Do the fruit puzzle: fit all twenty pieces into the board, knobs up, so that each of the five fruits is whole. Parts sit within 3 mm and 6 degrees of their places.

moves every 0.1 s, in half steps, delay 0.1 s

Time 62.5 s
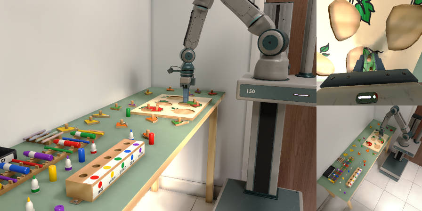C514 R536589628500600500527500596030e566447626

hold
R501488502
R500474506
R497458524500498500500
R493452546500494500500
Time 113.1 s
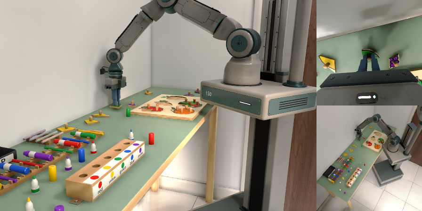C514 R450586607500600500548500588011e512467600

R571438512500472500500
R600448513499458498500
R620468517499448498500
R629484519499446498500
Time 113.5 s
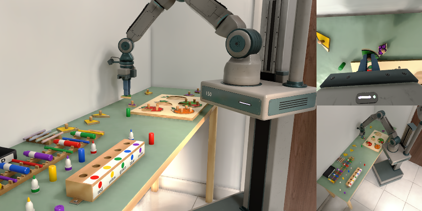C514 R466575609500600501527500596011e524454602

R632496520499444498500e584456529
R631498518500444500500e584462529
R631500518500444500500
R631500518500444500500
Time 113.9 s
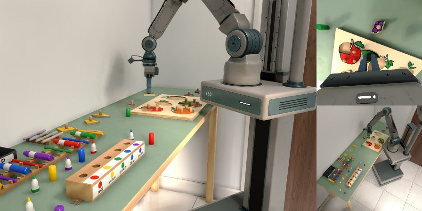C514 R496574614499600500483500599011e546442609

R627500519499444498500
R625502518499448498500
R610512517499454498500
R594524513500460500500
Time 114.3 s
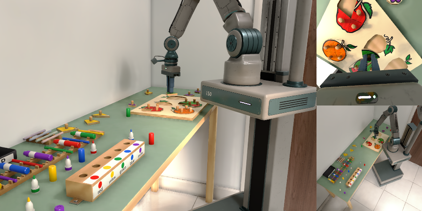C514 R519574617500600500452500588011e558438611

R566538509500472500500e512512519
R540544507500486500500e485520519
R518538503e471520513
R506526500501498498500e473514506
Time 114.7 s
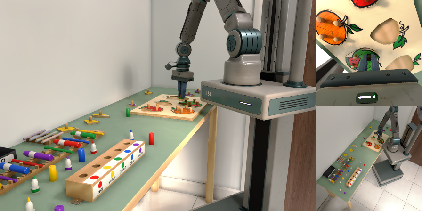C514 R531583619500600499438500578011e560441615

R502514499
hold
hold
hold
